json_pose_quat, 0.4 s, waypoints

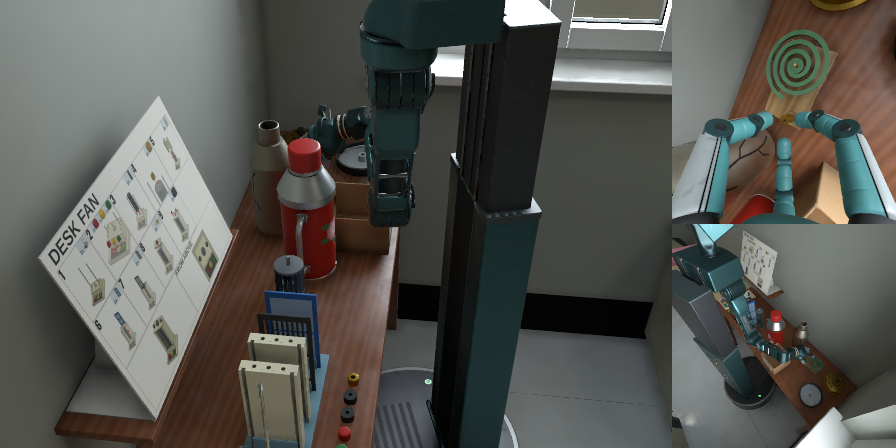R 205 -418 104, 45 -25 -86, -81 30 -51, 31, tips 0 -24 152, 20 12 152, -21 12 152. Base. Camera 353 1135 1094, -11 -79 -60, -99 16 -3
{"arm": {"position": [0.205, -0.418, 0.104], "rotation": [0.119, -0.541, 0.797, -0.239], "gripper": 0.031, "thumb": [0.000, -0.024, 0.152], "index": [0.020, 0.012, 0.152], "middle": [-0.021, 0.012, 0.152]}, "base": [0.000, 0.000, 0.000]}

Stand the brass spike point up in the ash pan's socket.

{"arm": {"position": [0.207, -0.408, 0.094], "rotation": [0.139, -0.525, 0.810, -0.219], "gripper": 0.032, "index": [0.021, 0.012, 0.152]}}
